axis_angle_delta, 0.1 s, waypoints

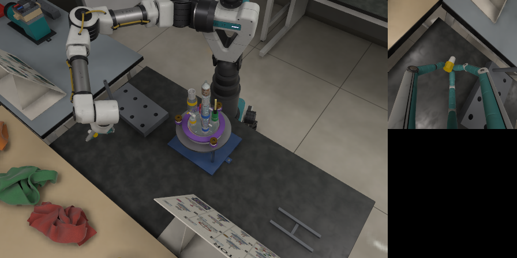R 565 -420 93, -18 -49 -85, -96 27 5, 17, tips 0 -28 202, 9 3 199, -7 3 199. Base. Camera 1116 190 1130, -54 -18 -82, -29 96 -2

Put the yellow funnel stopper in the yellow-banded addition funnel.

position: -0.5 1.6 1.3; rotation: -0.86 0.12 -0.49 0.2; gripper: 0.3; thumb: 0.0 0.9 -0.2; index: 0.0 -0.5 -0.1; middle: 0.1 -0.8 -0.2
base: 0.0 0.0 0.0
